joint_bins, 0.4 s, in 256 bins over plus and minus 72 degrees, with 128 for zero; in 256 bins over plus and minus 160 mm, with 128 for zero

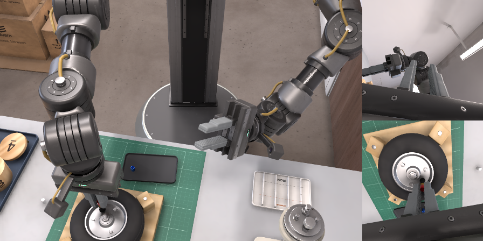R joints 75 -2 -1 15 -14 -90 -155, 750 -211 900, 0 0 -100, -14 -99 0, 9. L joints 61 15 -107 65 61 9 -27, 682 -5 1020, 55 -68 48, -49 20 85, 24. Torso joints 718. Camera 1071 -41 1554, -62 -1 -78, -1 100 -1

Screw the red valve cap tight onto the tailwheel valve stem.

128 128 128 128 131 128 144 0 128 128 128 128 128 128 128 56 128
